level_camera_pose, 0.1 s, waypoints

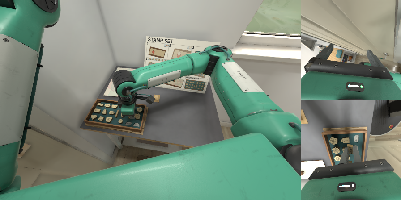R -87 460 265, 0 100 0, -2 0 -100, 15. L -328 -231 40, -66 53 -54, 0 72 70, 110. Base. Head -12 52. Camera 538, 0 79 61, 100 0 0
R478615316500600500498500400015 L418442260434553446500572570110 B500500500 E500500

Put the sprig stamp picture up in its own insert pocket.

R472617312499600499485499401010 L418443260434553446501572569110 E501500
